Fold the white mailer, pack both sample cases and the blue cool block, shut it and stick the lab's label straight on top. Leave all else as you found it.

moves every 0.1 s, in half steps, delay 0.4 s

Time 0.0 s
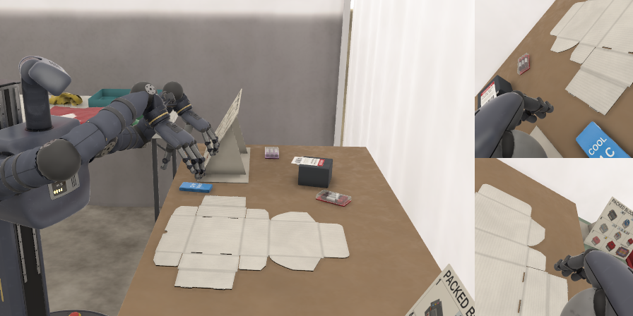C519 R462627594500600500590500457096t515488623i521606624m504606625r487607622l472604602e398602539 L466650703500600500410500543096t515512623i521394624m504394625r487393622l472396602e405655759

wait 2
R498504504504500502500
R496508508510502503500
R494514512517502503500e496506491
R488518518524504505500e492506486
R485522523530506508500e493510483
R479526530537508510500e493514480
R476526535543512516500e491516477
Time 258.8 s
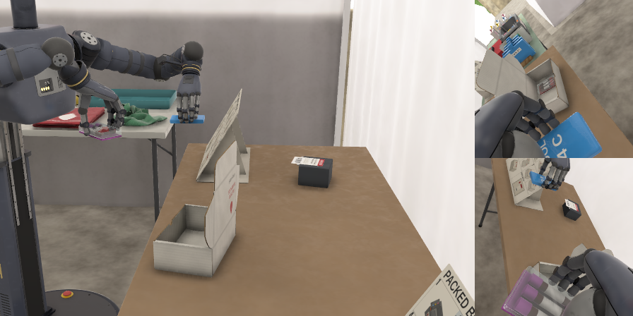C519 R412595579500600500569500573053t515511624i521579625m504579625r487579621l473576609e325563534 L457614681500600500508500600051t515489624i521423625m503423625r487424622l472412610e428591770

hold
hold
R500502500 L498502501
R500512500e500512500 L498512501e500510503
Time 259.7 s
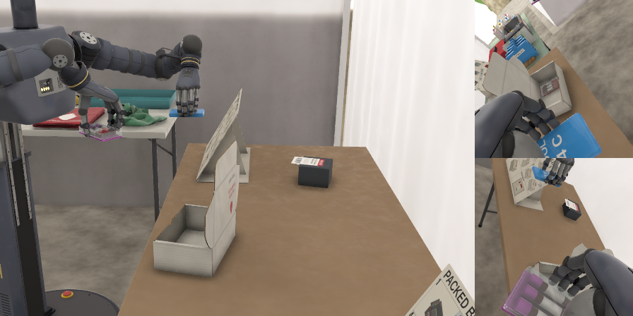C519 R412596579500600500569500573053t515511624i521579625m504579625r487579621l473576609e325564534 L456609680500600500506500600051t514489624i521423625m503423625r487424622l473413610e429591769

R500538500e500538500 L500538500e500538500
R498536501e500536500 L500534500t501481498i500509499m501505499e500538500
R498534501e500536500 L500534500e500536500
R500534500e500536500 L500534500e500534500
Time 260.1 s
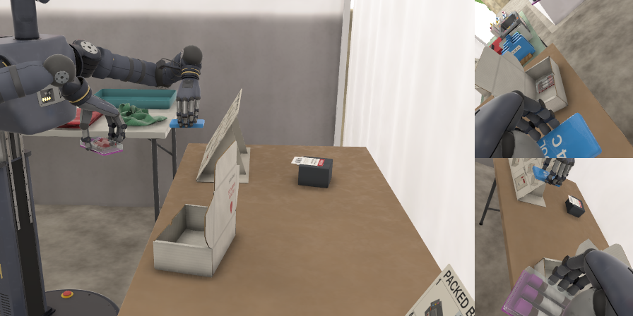C519 R413605579500600500569500573053t514511624i522579625m504580626r488580622l473576609e325573534 L456619680500600500506500600051t514489624i521423625m503423625r487424622l473413610e428599769

R500534500t501518498i499490499m500494499r500498500e500534500 L498534501e500534500
R500534500e500534500 L498534501e500536500
R498536501e500536500 L500536500e500536500
R498534501e500536500 L500534500e502536499
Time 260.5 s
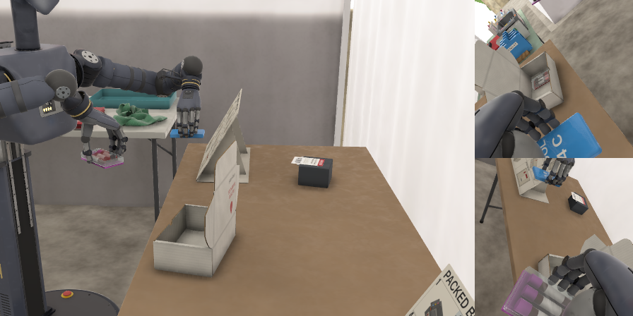C519 R412613579500600500569500573053t514511624i522579625m504580626r488580622l473576609e325581534 L456627680500600500506500600051t515489624i521423626m504423626r487424622l473413610e428607769

R500536500e500538500 L500536500e502538499
R499538498e500540500 L500538500e500540500
R500538500e500538500 L500538500e500538500
R500536500e500538500 L500536500e500536500
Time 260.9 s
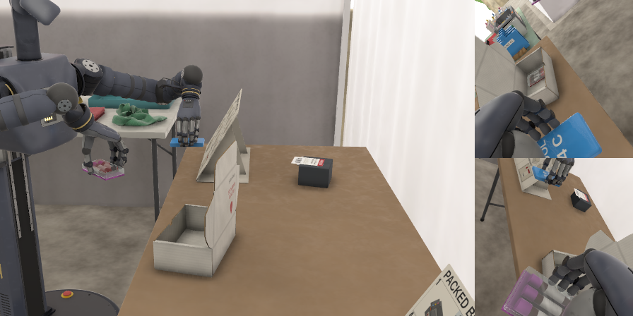C519 R413620579500600500569500573053t514511624i521579625m503579626r488580622l473576609e325588534 L456634680500600500506500600051t515489624i521423626m504423626r487424622l473413610e428615769

R500530500t502519498e500534500 L498530501e502534499
R500518500e503528500 L498518501e503530498
R498506501 Le503514498
hold
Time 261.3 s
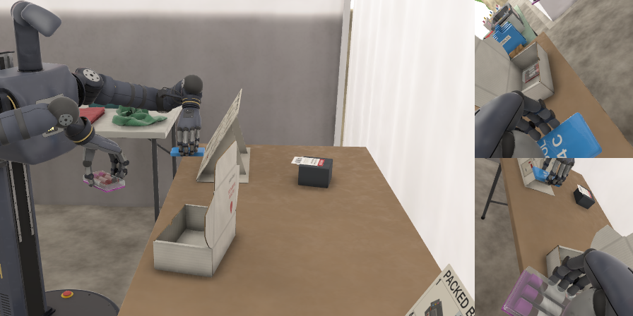C519 R412629579500600500569500573053t514511624i521579625m503579626r488580622l473576609e325596534 L456643680500600500506500600051t515489624i521423626m504423626r487424622l473413610e428623769

hold
hold
L500502500
R510504503
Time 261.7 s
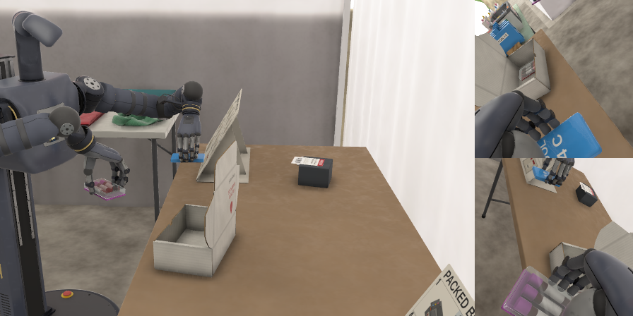C519 R413634579500600500569500573053t516511625i521579625m503579626r488580622l473576609e325602534 L456647680500600500506500600051t515489624i521423626m504423626r487424622l473413610e429629769

R540512511500496500500
R574522521500490500500
R605532530502486499500
R623536537502484499500
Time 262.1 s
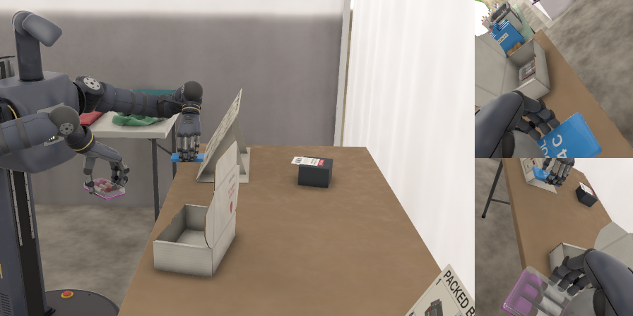C519 R412634579500600500569500573053t516511625i521579625m503579626r488580622l473576609e325602534 L456647680500600500506500600051t515489624i521423626m504423626r487424622l473413610e429629769

R628538538500484497500e631512541
R631538539500484497500e626512555
R631538539500484497500e627518571
R627540537500486497500e621522583
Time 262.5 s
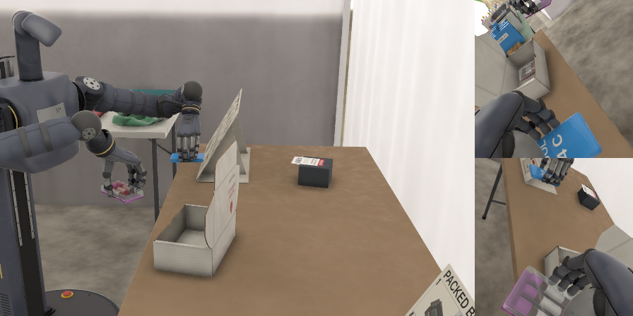C519 R423637582500600500565500576053t516511625i521579625m503579626r488580622l473576609e340603536 L456647680500600500506500600051t515489624i521423626m504423626r487424622l473413610e429629769

R610548529500488497500e602520584
R587558521500490497500
R553574509
R526584499
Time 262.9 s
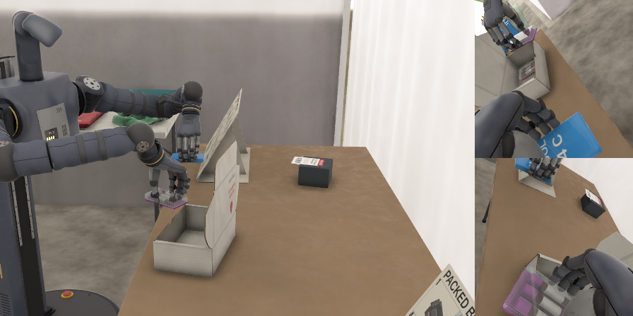C519 R454646592500600502554498584053t516511625i521579625m503579626r488580622l473576609e368607548 L456647680500600500506500600051t515489624i521423626m504423626r487424622l473412610e429629769

R510586493
R505578496
R503564498
R502548499t500518498r500498500
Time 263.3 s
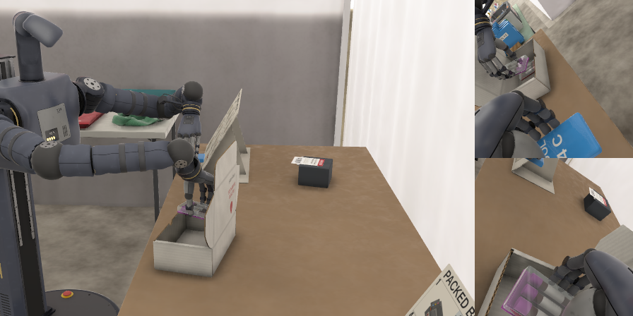C519 R472656597500600503548498588053t516511625i521579625m503579626r488580622l473576609e386613565 L456647680500600500506500600051t515489624i521423626m504423626r487424622l473412610e429629769

R502530499
R500518500e504502505
hold
hold
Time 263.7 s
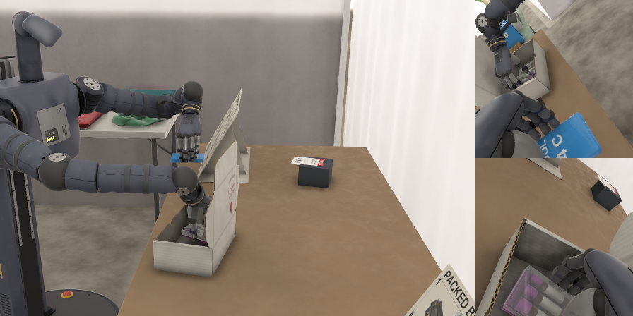C519 R475676596501600502548498588053t516511625i521579625m503579626r488580622l473576609e387622569 L456647680500600500506500600051t515489624i521423626m504423626r487424622l473412610e429629769

hold
hold
R500500500
hold
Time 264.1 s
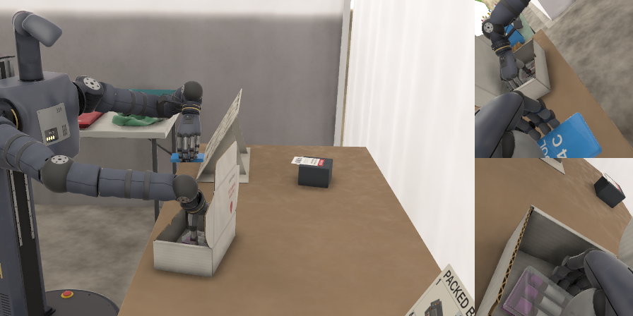C519 R475680596501600502548497588053t516511625i521579625m503579626r488580622l473576609e388623570 L456647680500600500506500600051t515489624i521423626m504423626r487424622l473412609e429629769

hold
hold
R500500500
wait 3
Rt499516498i500492499m500495499 Lt502481498i500510498m499505499r501503500
Rt500507500i500496500m500498500r500499500
Rt500499500i500501500m500501500r500501500l500501500
Rt500498500i500502500m500502500r500502500l500502500
Rt500497500i500503500m500503500r500504500l500504500
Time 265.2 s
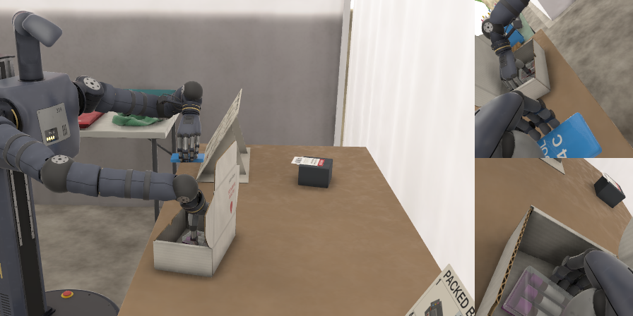C519 R475680596501600502548497588053t516511625i521579625m503579626r488580622l473576609e388623570 L456647680500600500506500600051t515489624i521423626m504423626r487424622l473411609e429629769

Rt500497500i500504500m500504500r500505500l500505500
Rt500493500i500509500m500509500r500509500l500514499 Lt499481498
Rt500496500i500507500
hold
Rm501501500
